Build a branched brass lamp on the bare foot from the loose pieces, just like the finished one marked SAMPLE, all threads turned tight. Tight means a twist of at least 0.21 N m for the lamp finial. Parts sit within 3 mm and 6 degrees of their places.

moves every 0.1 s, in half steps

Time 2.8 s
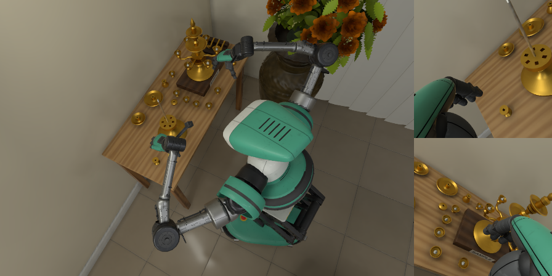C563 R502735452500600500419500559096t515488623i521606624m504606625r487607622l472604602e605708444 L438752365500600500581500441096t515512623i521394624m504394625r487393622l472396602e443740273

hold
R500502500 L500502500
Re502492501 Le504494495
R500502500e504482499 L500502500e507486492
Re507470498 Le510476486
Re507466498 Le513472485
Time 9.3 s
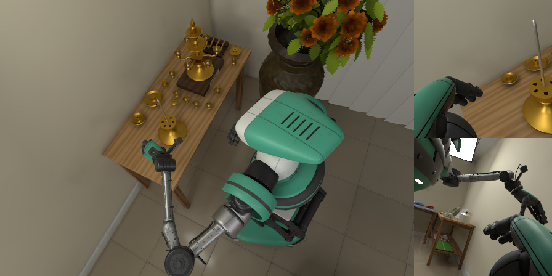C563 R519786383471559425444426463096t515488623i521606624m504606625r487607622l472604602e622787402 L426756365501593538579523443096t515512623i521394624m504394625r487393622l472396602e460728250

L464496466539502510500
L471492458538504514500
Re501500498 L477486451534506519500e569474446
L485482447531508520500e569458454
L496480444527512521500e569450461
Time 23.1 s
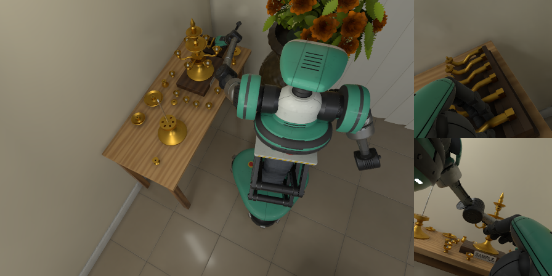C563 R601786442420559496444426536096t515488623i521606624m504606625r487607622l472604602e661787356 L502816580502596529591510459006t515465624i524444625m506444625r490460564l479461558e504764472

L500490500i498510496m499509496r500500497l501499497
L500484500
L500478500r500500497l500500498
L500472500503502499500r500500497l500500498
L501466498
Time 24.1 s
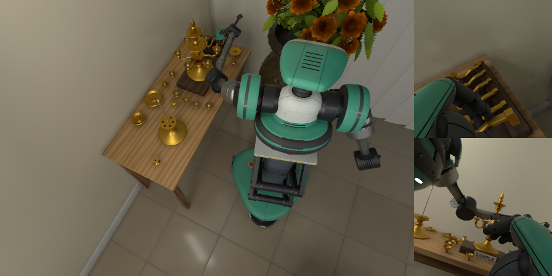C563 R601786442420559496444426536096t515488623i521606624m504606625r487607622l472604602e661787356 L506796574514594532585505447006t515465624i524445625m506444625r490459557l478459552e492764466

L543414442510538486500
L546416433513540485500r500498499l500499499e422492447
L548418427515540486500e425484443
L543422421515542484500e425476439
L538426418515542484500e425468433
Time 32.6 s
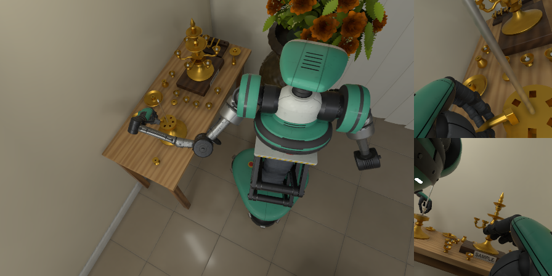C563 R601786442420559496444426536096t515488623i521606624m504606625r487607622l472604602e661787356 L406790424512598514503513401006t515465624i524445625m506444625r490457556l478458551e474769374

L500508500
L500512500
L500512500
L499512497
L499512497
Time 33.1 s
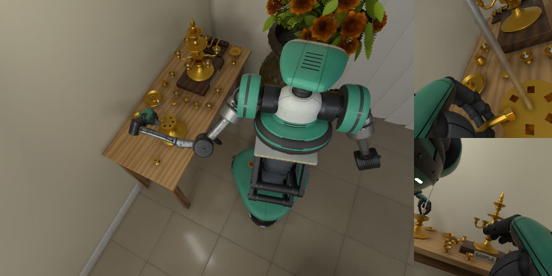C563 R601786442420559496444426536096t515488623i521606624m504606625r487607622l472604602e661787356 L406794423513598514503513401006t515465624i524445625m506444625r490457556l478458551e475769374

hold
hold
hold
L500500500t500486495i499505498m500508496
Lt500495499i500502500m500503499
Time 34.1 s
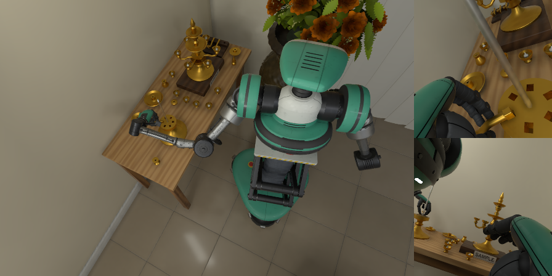C563 R601786442420559496444426536096t515488623i521606624m504606625r487607622l472604602e661787356 L406794424512598514503513401011t515467624i525442626m506441625r490457556l478458551e475770374

L500494500t500506500i500492500m500493500r500501502l501503503
L501486498t500504500i499494500r500502506l501503504
L501476498r500501504l501501505
L501466498500502500500r500503504l500500504
L499462502497502501500r500502503l500500502
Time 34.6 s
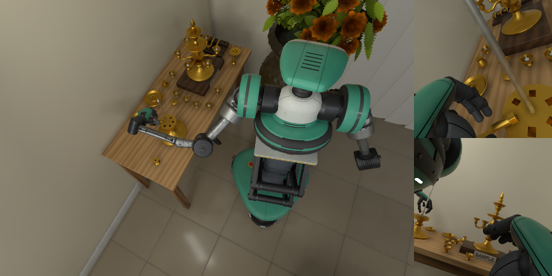C563 R601786442420559496444426536096t515488623i521606624m504606625r487607622l472604602e661787356 L406789423512598514503513401023t515473624i523434625m506434625r490460562l478460557e474768374

L500452513494504505500r500501503l500500502
L504440526492506506500r500500502
L511428545489506507500l500500502
L519422560489508509500r500499502
L531426575488510511500
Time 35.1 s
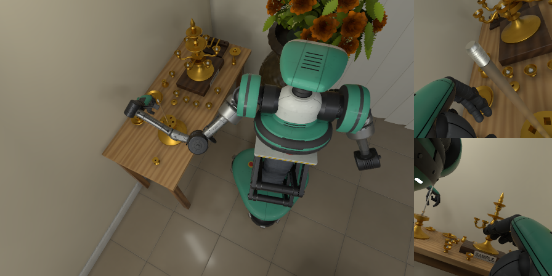C563 R601786442420559496444426536096t515488623i521606624m504606625r487607622l472604602e661787356 L408773433506600505497505400024t515473624i523434625m506434625r490460565l478461559e469763375

L543432584491510510500l501500501
L553442587496510507500
L561448588501512504500
L568458584508512502500
L576464578513512498500
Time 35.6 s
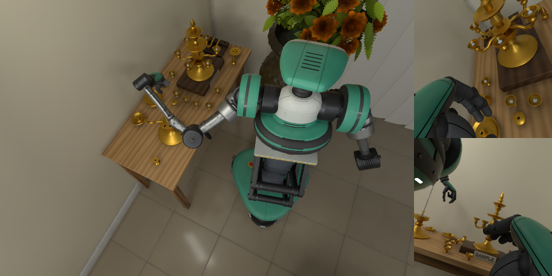C563 R601786442420559496444426536096t515488623i521606624m504606625r487607622l472604602e661787356 L423760454501600504487504401024t515473624i523434625m506434625r490460566l479461560e464759381

L583472572519512493500e504520516
L586478566524512489500e509526511
L589488563528510485500
L592494562529508482500
L593498564529504480500
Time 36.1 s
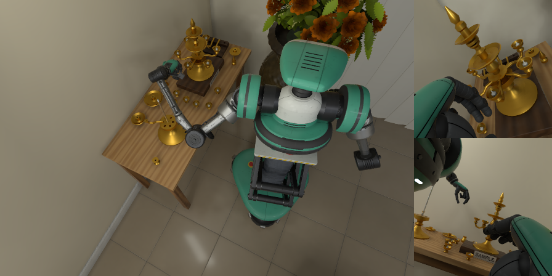C563 R601786442420559496444426536096t515488623i521606624m504606625r487607622l472604602e661787356 L443755470511597522480524405024t515473624i523434625m506434625r490460566l479461560e466767385

L591502564529502480500
L591506564529502480500
L591508566527500479500
L590510568525498480500
L589510570522496482500
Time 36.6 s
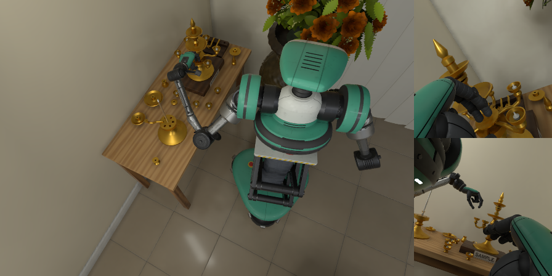C563 R601786442420559496443426536096t515488623i521606624m504606625r487607622l472604602e661787356 L467756488527586543485547413024t515473624i523434625m506434625r490460566l479461560e475778388

L587512571520494483500
L586512573516492482500e523524513
L585514577513492485500
L585514578512490487500
L581514582510488488500
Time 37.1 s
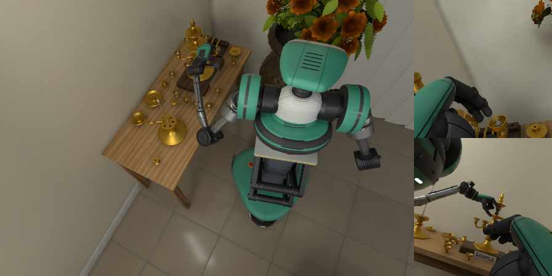C563 R601786442420559496444426536096t515488623i521606624m504606625r487607622l472604602e661787356 L491759509535575556499560420024t515473624i523434625m506434625r490460566l479461560e479784393

L579514583508486488500
L575516588505484489500e519526569
L570520591503482490500e535534582
L565522595500478494500e553538594
L560526598495474494500
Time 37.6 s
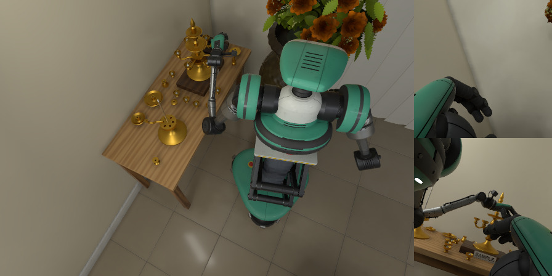C563 R601786442420559496443426536096t515488623i521606624m504606625r487607622l472604602e661787356 L507762529533571562513562422024t515473624i523434625m506434625r490460566l479461560e485791411

L550530603491468495500
L540536607487464496500
L524544606482458499500
L509550605477454499500
L493554598473450498500
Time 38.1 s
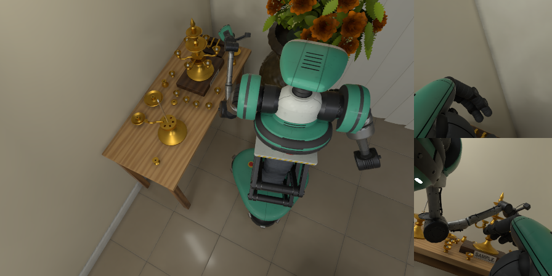C563 R601786442420559496444426536096t515488623i521606624m504606625r487607622l472604602e661787356 L515773558515579559543549424024t515473624i523434625m506434625r490460566l479461560e505794438

L479558590472448496500e561464594
L464558581471448493500e534452588
L452558573471448491500e528444586
L444562566473448487500
L444568560473450485500
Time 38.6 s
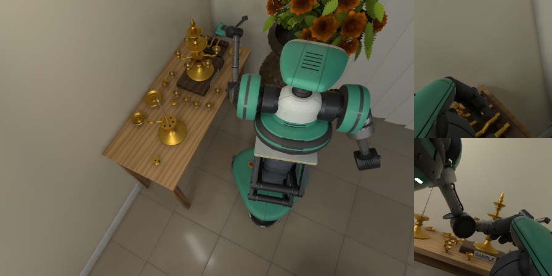C563 R601786442420559496444426536096t515488623i521606624m504606625r487607622l472604602e661787356 L506786575501590543573529438024t515473624i523434625m506434625r490460566l479461560e516782460

L445572548478458485500
L450570535481464486500
L457564518487474488500
L470552510490484491500
L483534501495492494500
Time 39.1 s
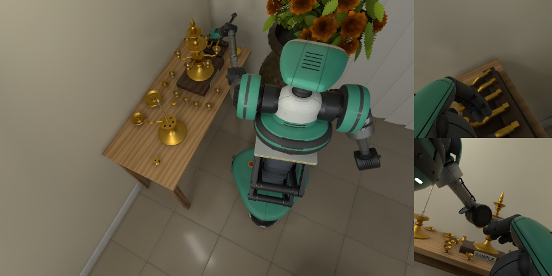C563 R601786442420559496444426536096t515488623i521606624m504606625r487607622l472604602e661787356 L494803583503595530590511458024t515473624i523434625m506434625r490460566l479461560e518768472

hold
L499502497
hold
hold
L501528503497500501500
L501554504
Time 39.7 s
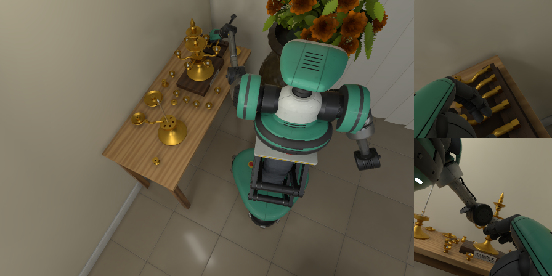C563 R601786442420559496444426536096t515488623i521606624m504606625r487607622l472604602e661787356 L494807583502596529591510459024t515473624i523434625m506434625r490460566l479461560e518767473

L499562504498500499500
L497548503
L497526501
hold
hold
L498500499t500497500i500503500m500503500
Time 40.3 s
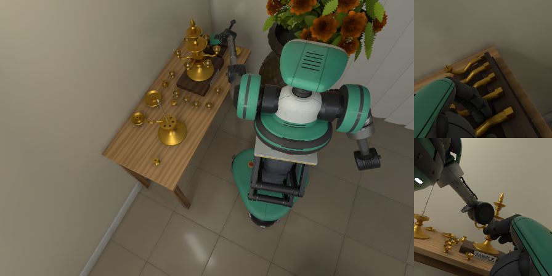C563 R601786442420559496444426536096t515488623i521606624m504606625r487607622l472604602e661787356 L493815584503596529591510459024t515473624i523434625m506434625r490460566l479461560e518765474

L496500501t500495500i500505500m500505500
Li500505500m500505500
Lt500496500i500506500m500506500
L500494500t500496500i500506500m500506500
L500488500t500496500i500506500m500506500
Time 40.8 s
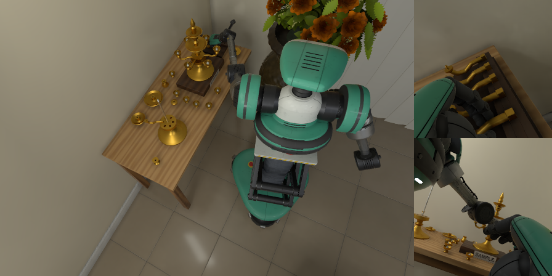C563 R601786442420559496444426536096t515488623i521606624m504606625r487607622l472604602e661787356 L492815584503596528591510459011t515467624i524442626m506442626r490460566l479461560e518764474

L502484501t500501500i500506500m500506500
L502482501t501496499i500503499m500502499
L502476501t501488496i499505497m500504497r500500498l500500498
L502470501502502501500t501485495i498506497m500505496r500500497
L511462499505504504500t501486496i499506498m499507497l500500497
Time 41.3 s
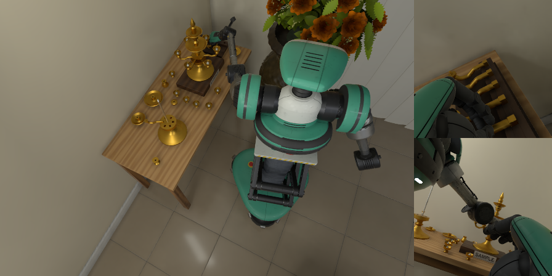C563 R601786442420559496444426536096t515488623i521606624m504606625r487607622l472604602e661787356 L493810584503596529590510459000t516458622i523448624m506448624r490460564l479461558e518765474

L521456498508508507500t499505503i501498502m500499502r500500502l500500501
L535442494514514510500t500503503i501501501m500501502
L544432486519520514500t500501502
L553422472523526520500t500496500
L554418460525530522500t501492498i499504499m500503499r500500499
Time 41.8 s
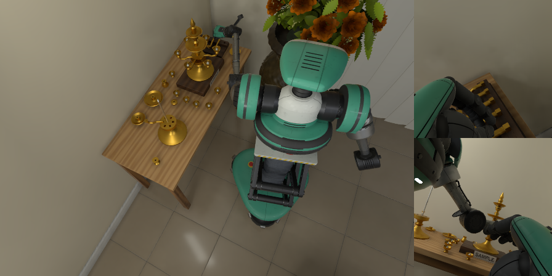C563 R601786442420559496444426536096t515488623i521606624m504606625r487607622l472604602e661787356 L502794582498591541582525449000t515460625i524449625m506449625r490460566l479461559e519777466

L537442468518522516500t501485494i498508497m499507496r500500497l500500497
L515474486l501500497
Lt500496499i499502499m500502499r500500497
Lt500498500r500500497l501499498
Ll500500498
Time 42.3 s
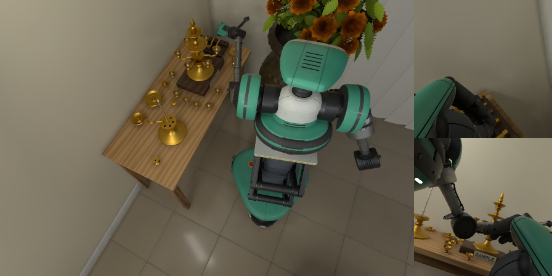C563 R601786442420559496444426536096t515488623i521606624m504606625r487607622l472604602e661787356 L506787578496587549575535444000t515458624i524450625m506450625r491460562l479460556e518782460

Lt501497499r499499498l500499498
L497502501498498499500
L486512506493492496500t500501499i500497500m500497500r500499501l500500501e493486515
L473520513486484490500t500509500i501490501m500489501r500500503l501502503e493472529
L461524517480478483500t500514500i501487500m500486500r500500504
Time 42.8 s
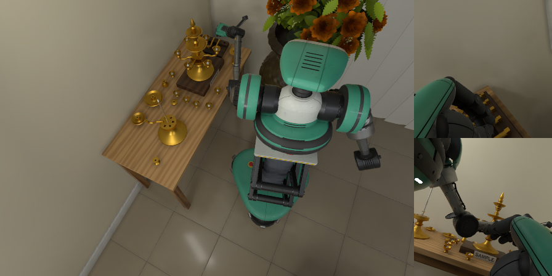C563 R601786442420559496444426536096t515488623i521606624m504606625r487607622l472604602e661787356 L505789579496589546578532446000t515459624i523448625m506448625r490459561l479460555e517780463

L457528518478476483500i500487500m500487500l500501503
L459538517480478483500m500493500r500500502
L464548514486482485500r500500502
L476548509491488489500i500499500l500500501
L486540504495492494500l500500501
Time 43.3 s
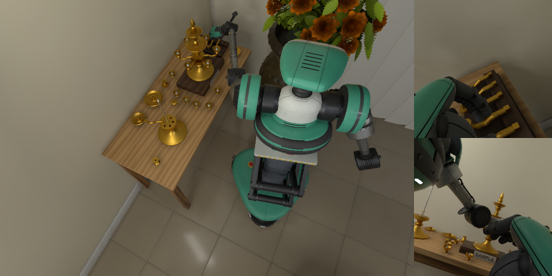C563 R601786442420559496444426536096t515488623i521606624m504606625r487607622l472604602e661787356 L495800583503595530590511458023t515472624i524434625m506434625r490460566l479461559e518768472

L495524503
hold
L500498500
hold
hold
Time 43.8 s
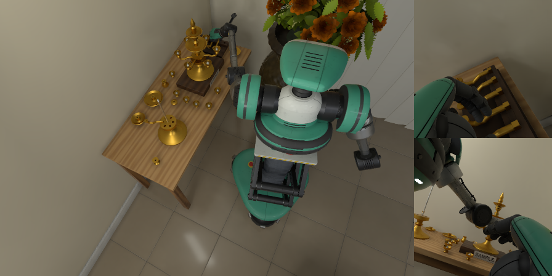C563 R601786442420559496444426536096t515488623i521606624m504606625r487607622l472604602e661787356 L494803583503595530591510459024t515473624i524434625m506434625r490460566l478461559e518767473

L498512499498500499500
L497530503
L494542505
L495546503
L496540501
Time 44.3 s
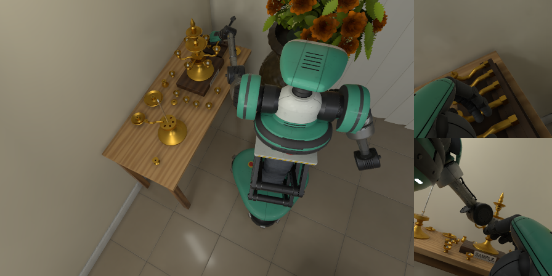C563 R601786442420559496444426536096t515488623i521606624m504606625r487607622l472604602e661787356 L493809584503596529591510459024t515473624i524434625m506434625r490460566l478461559e517766473

L497534501
L497520501
L500510500
hold
hold
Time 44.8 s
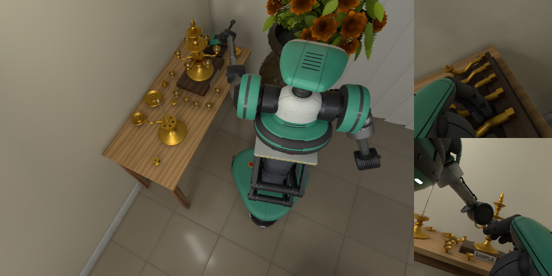C563 R601786442420559496444426536096t515488623i521606624m504606625r487607622l472604602e661787356 L493815584503596529591510459024t515473624i524434625m506434625r490460566l478461559e517765474

hold
Lt500497500i500503500m500503500
Lt500495500i500504500m500505500
Li500504500m500505500
Lt500496500i500505500m500505500
Lt500496500i500505500m500505500
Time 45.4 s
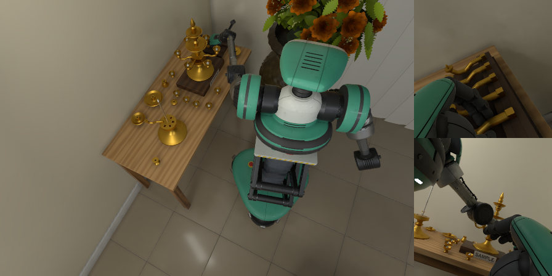C563 R601786442420559496444426536096t515488623i521606624m504606625r487607622l472604602e661787356 L493815584503596529591510459013t515467624i524439625m506440625r490460566l478461559e517765474

Lt500496500i500505500m500505500
Lt500496500i500505500m500503500
Lt499500500i500502500m500502499
Lt500492497i499503498m500505497r500500499l501500499
L500500500t501485494i498506497m499508496r500500497l501499498
L500498500t502480492i498509496m499510495l501500497
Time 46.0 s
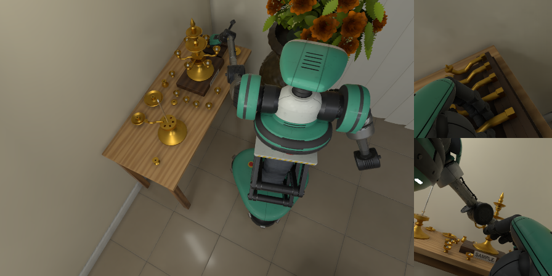C563 R601786442420559496444426536096t515488623i521606624m504606625r487607622l472604602e661787356 L493815584503596529591510459007t515465624i524443625m507443625r490460565l479461558e517765474

L500492500t502481493r500500497l501500497
L500488500r500500497l500500498
L498482499r500500497l500500498
L500480500r500500497l500500498
L500474500
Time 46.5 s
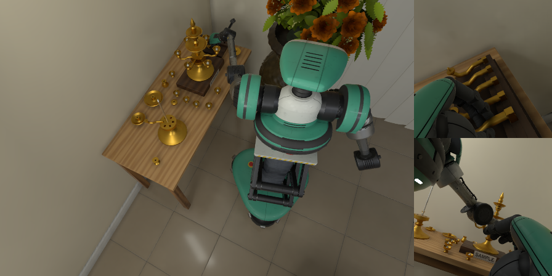C563 R601786442420559496444426536096t515488623i521606624m504606625r487607622l472604602e661787356 L493813584503596529591510459006t515464624i524443625m506443625r490460560l479461555e517765474

L504468501500502500500r500499497l501499498
L511458499505506504500
L522452496510510507500
L536442490515514511500r499499498l500499499
L545430484518518516500
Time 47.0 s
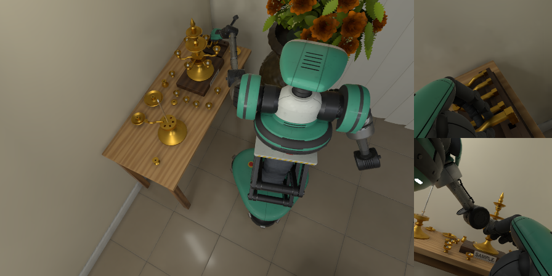C563 R601786442420559496444426536096t515488623i521606624m504606625r487607622l472604602e661787356 L497802584501594535587516454006t515464624i524443625m506443625r490459558l479460552e518771470

L553420472521524519500
L553414458525528522500r500499499l499499499
L546412445526532523500
L535412435525536520500
L522414429521538515500e449540434
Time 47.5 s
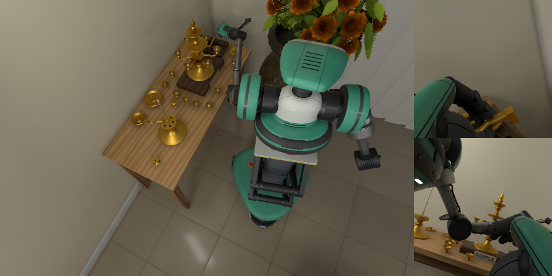C563 R601786442420559496444426536096t515488623i521606624m504606625r487607622l472604602e661787356 L508783575495585552572539442006t515464624i524443625m506443625r490458556l478458551e515786455

L513416424518540510500e438528437
L506418420515542507500e430518441
L505420416511544504500e427510446
L501422415507546504500
L499422416505548504500
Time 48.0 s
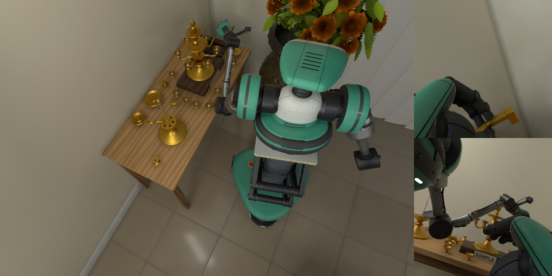C563 R601786442420559496444426536096t515488623i521606624m504606625r487607622l472604602e661787356 L511762555510577563545553428006t515464624i524443625m506443625r490458556l478458551e498791440

L497422415501548504500
L497420415499548504500
L496420413492546506500
L495422415486542506500
L499420416479536506500
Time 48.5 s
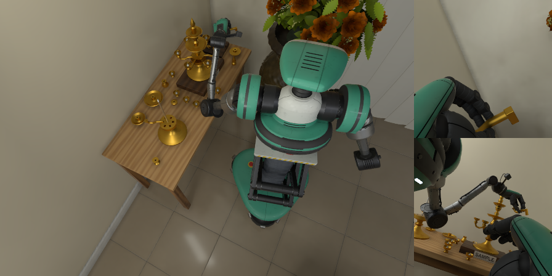C563 R601786442420559496444426536096t515488623i521606624m504606625r487607622l472604602e661787356 L512742531530580551508551415006t515464624i524443625m506443625r490458556l478458551e482783436

L502418419473530506500
L508414421466522508500
L512414426462516509500e424370542
L516418436462508507500e414346513
L517424445465500506500e416336487
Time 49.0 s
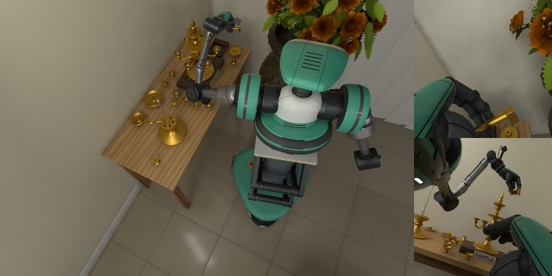C563 R601786442420559496444426536096t515488623i521606624m504606625r487607622l472604602e661787356 L515723511531593522489526404006t515464624i524443625m506443625r490458556l478458551e465757445

L515436457470496503500e438354477
L509450469477496501500e463386476
L502470486e481436480
L497486495494498498500e493474489
Le499496497
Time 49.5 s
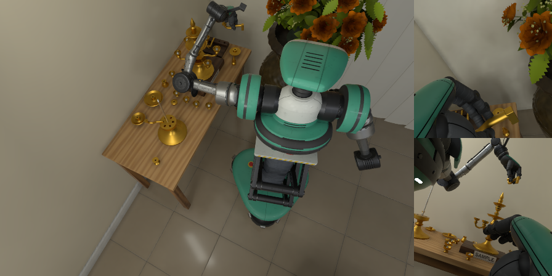C563 R601786442420559496444426536096t515488623i521606624m504606625r487607622l472604602e661787356 L517714504528596506490509401006t515464624i524443625m506443625r490458556l478458551e456733440

hold
hold
B500500503
B498500511
B496501522
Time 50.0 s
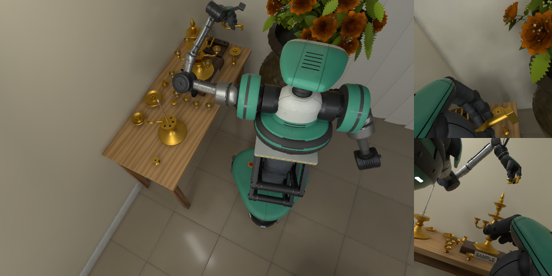C563 R601786443420559495443426536096t515488623i521606624m504606625r487607622l472604602e661787357 L516714503528596506492509401006t515464624i524443625m506443625r490458556l478458551e455733439

B494502533
B492502544
B490502554
B489502564
B488502571
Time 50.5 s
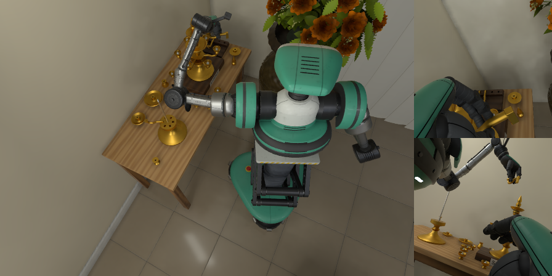C563 R589786442421559482438426526096t515488623i521606624m504606625r487607622l472604602e663787368 L495714488527596511508509401006t515464624i524443625m506443625r490458556l478458551e447733415

B486502577
B485503581
B485503585
B485503586
B485502585
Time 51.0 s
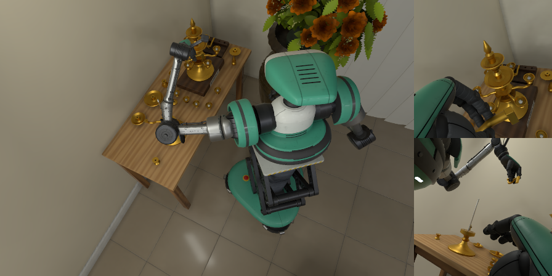C563 R570786437430559461433426507096t515488623i521606624m504606625r487607622l472604602e662787386 L467714455523596518536509407006t515464624i524443625m506443625r490458556l478458551e441733371

B485502583
B486502580
B487503574
B488503567
B489502559
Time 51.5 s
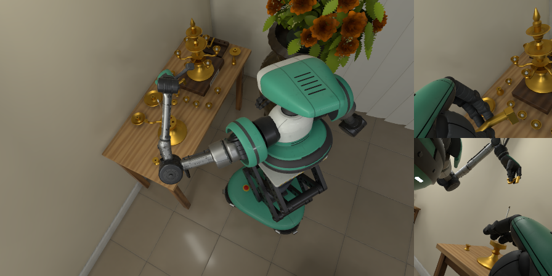C563 R554786427443559444434426489096t515488623i521606624m504606625r487607622l472604602e656787403 L450714417517596524559509420006t515464624i524443625m506443625r490458556l478458551e447733329

B491502549
B493501539
B495501528
B497501516
B501501508
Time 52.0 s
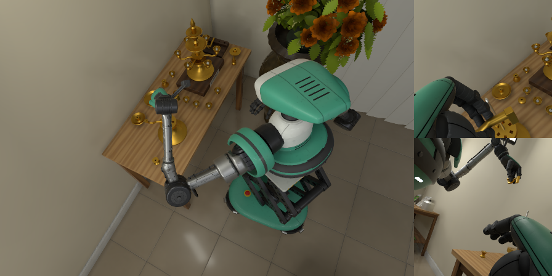C563 R548786422450559437436426481096t515488623i521606624m504606625r487607622l472604602e652787410 L446714399514596526568509428006t515464624i524443625m506443625r490458556l478458551e454733311

B506499511
B513498523
Lt501482493m500509496r500499499l501500500 B520498537
B527497549
B532497560
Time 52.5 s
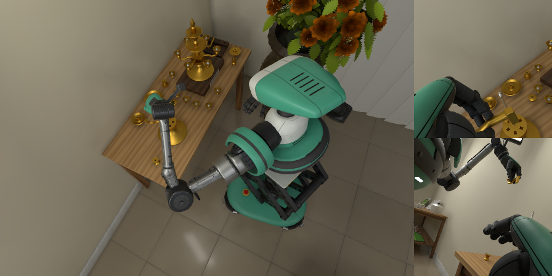C563 R538786425456559432438426475096t515488623i521606624m504606625r487607622l472604602e643787424 L439714392511596527575509435006t515464624i524443625m507443625r490457556l478458551e455733306

B537497569
B540497576
B543497581
B544497583
B544497581
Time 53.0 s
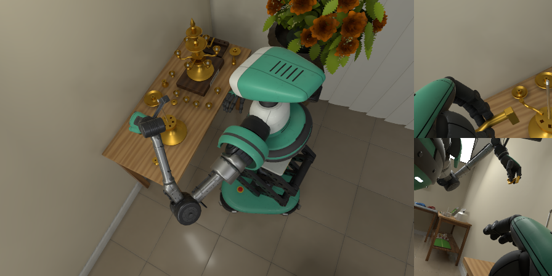C563 R511786430476559423447426460096t515488623i521606624m504606625r487607622l472604602e612787456 L424714372504596529590509457006t515464624i524443625m507443625r490457556l478458551e462733293

B541497577
B538497572
B534497564
B529497553
B522498541
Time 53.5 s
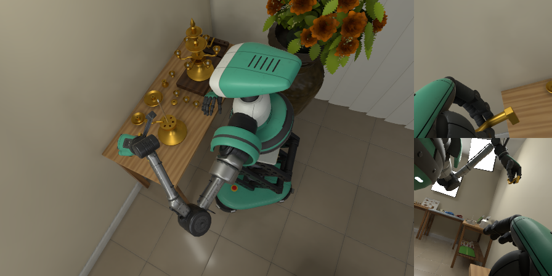C563 R486786428495559420457426448096t515488623i521606624m504606625r487607622l472604602e578787478 L415714352497596529597509479006t515464624i524443625m507443625r490457556l478458551e471733284

B514498528
B507499514
hold
hold
hold
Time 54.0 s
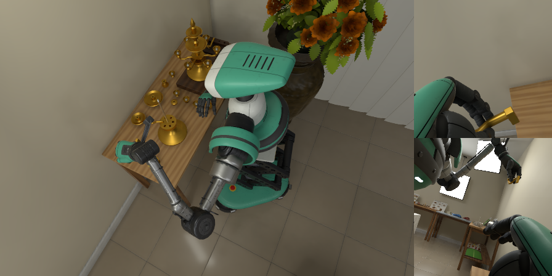C563 R481786427499559420460426446096t515488623i521606624m504606625r487607622l472604602e571787481 L414714347496596529598509484006t515464624i524443625m507443625r490457556l478458551e474733282

hold
L487506521498514499500e490492505
L476514545497528497500e464502520
L466522569495540496500e431518546
L459528586493546496500e412530567
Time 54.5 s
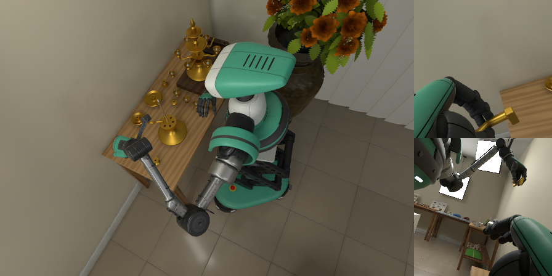C563 R481786427498559420460426446096t515488623i521606624m504606625r487607622l472604602e571787481 L411716354502596527595507468006t515464624i524443625m507443625r490457556l478458551e467734286

L458532596490552497500e410528581
L459534600492556498500
L462534603492556500500
L465536606494556500500
L471536608495556503500
